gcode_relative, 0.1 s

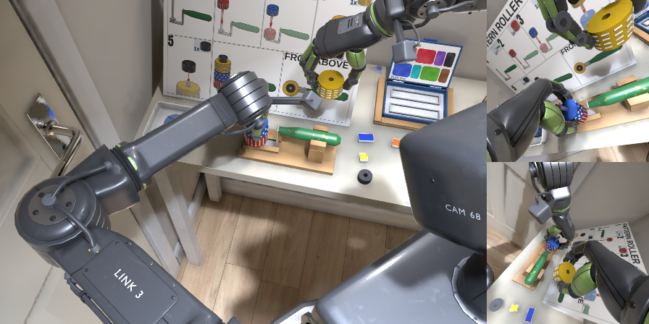R 421 -160 978, 1 -1 -100, 71 71 0, 41, tips 15 17 124, 24 72 125, 6 74 125, -11 43 56, -22 42 51. L 480 -43 878, 0 0 -100, -83 56 0, 44, tips 15 -15 124, 24 -74 125, 6 -75 126, -10 -43 56, -22 -41 51. Base. Camera 39 235 1567, 46 -25 -85, -52 -85 -3

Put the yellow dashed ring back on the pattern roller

T1 G91 G1 X0.0 Y0.0 Z0.0 A0.0 B0.0 C0.0 S25.2
T2 G91 G1 X-0.2 Y-0.1 Z3.2 A0.0 B0.0 C0.0 S59.0
T2 M100 (thumb) 0.0 4.8 -0.1
T2 M100 (index) 0.0 -6.9 -0.1
T2 M100 (middle) 0.0 -8.0 -0.1
T2 M100 (ring) 0.1 2.2 3.2
T2 M100 (little) -0.3 0.0 3.0
